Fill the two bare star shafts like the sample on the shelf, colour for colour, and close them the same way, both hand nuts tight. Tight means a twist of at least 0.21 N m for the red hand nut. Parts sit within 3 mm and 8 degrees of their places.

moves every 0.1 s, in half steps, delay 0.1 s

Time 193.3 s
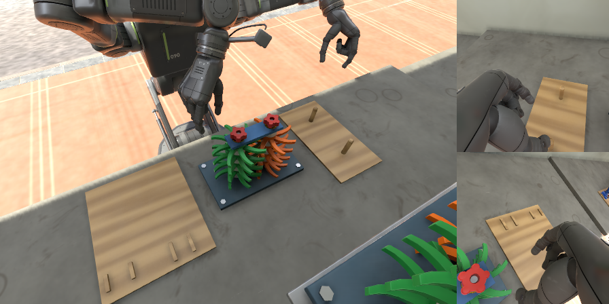C554 R485594345506600498451502413034t514513624i515581625m506543573r490539564l478539558e418541374 L578597409477587455411500545033t515486624i515420625m507457574r490460566l479461560e577584516

R439482497498466494500r500501501l500500501
R439482497498466494500r500501501
R438482495499464496500r500501501
R441482497499464496500e405528493
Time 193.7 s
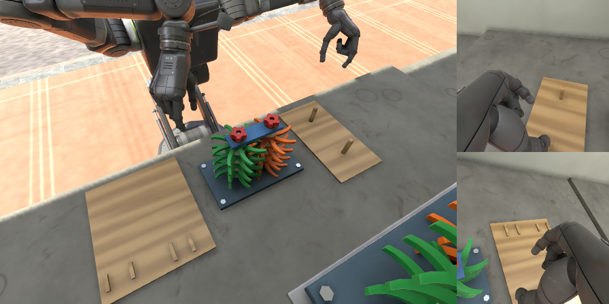C554 R473590344510599499475502403034t514513624i515581625m506543574r490540565l478539560e397540373 L578597409477587455411500545033t515486624i515420625m507457574r490460566l479461560e577584516

R441482497500466494500
R441482497500466494500
R439482497498466494500
R444484498498468494500
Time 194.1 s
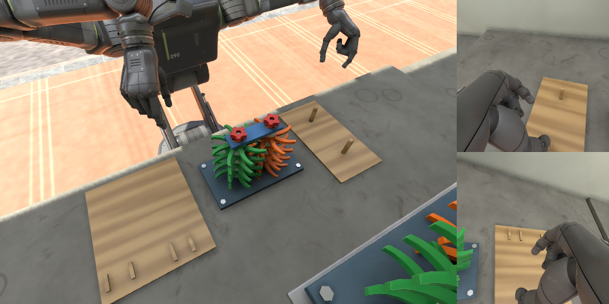C554 R461586343514599501501501400034t514513624i515581625m506543574r490540566l478539560e377546373 L578597409477587455411500545033t515486624i515420625m507457574r490460566l479461560e577584516

R447484496499470496500
R461488498499476496500
R476492498499486498500
R489496500500494500500
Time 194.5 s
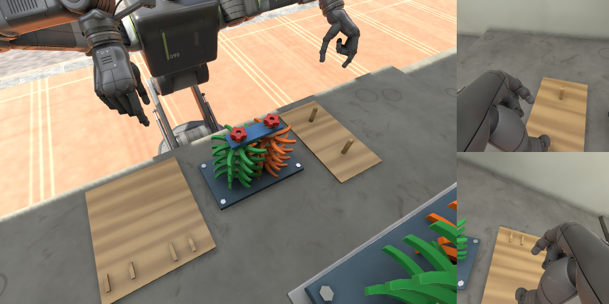C554 R452584343517598503521499402034t514513624i515581625m506543574r490540566l478539560e362554375 L578597409477587455411500545033t515486624i515420625m507457574r490460566l479461560e577584516

hold
hold
hold
hold
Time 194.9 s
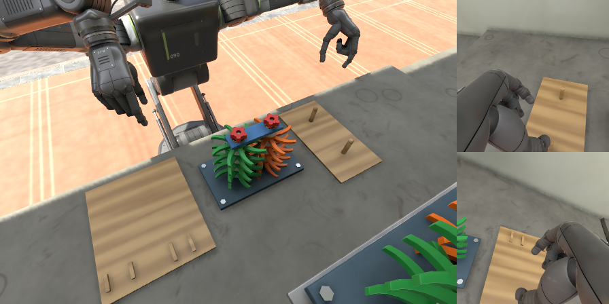C554 R451584342517599503522500402034t514513624i515581625m506543574r490540566l478539560e361555375 L578597409477587455411500545033t515486624i515420625m507457574r490460566l479461560e577584516

hold
hold
hold
hold
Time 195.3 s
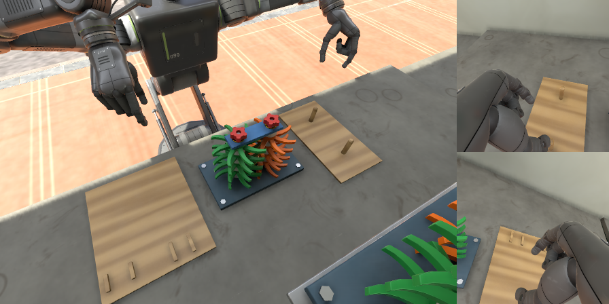C554 R451584342517599503522500402034t514513624i515581625m506543574r490540566l478539560e361555375 L578597409477587455411500545033t515486624i515420625m507457574r490460566l479461560e577584516

hold
hold
hold
hold
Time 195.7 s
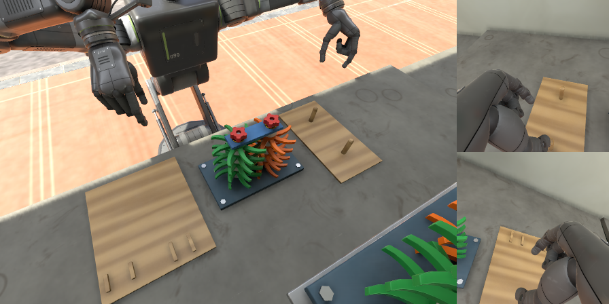C554 R451584342517599503522500402034t514513624i515581625m506543574r490540566l478539560e361555375 L578597409477587455411500545033t515486624i515420625m507457574r490460566l479461560e577584516

done
